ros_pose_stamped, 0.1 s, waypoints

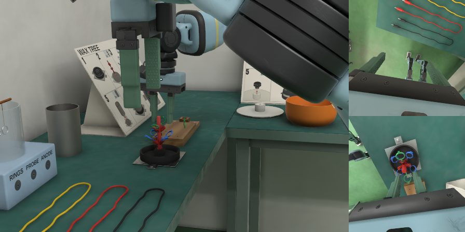R 547 -277 104, 4 1 -100, 99 -15 4, 31. L 459 259 292, 0 0 -100, 0 -100 0, 110. Base. Camera 309 859 416, 17 -95 -26, -98 -17 -2
right_pose: {position: {x: 0.5471, y: -0.2766, z: 0.1035}, orientation: {x: 0.757, y: 0.654, z: 0.016, w: 0.009}}
right_gripper: {position: 0.0310}
left_pose: {position: {x: 0.4593, y: 0.2594, z: 0.2920}, orientation: {x: 1.000, y: 0.000, z: -0.001, w: 0.001}}
left_gripper: {position: 0.1100}
base: {forward: 0.0000, left: 0.0000, turn_left: 0.000}

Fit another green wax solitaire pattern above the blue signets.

right_pose: {position: {x: 0.5436, y: -0.2953, z: 0.1205}, orientation: {x: 0.714, y: 0.700, z: 0.017, w: 0.009}}
base: {forward: 0.0004, left: -0.0003, turn_left: 0.000}
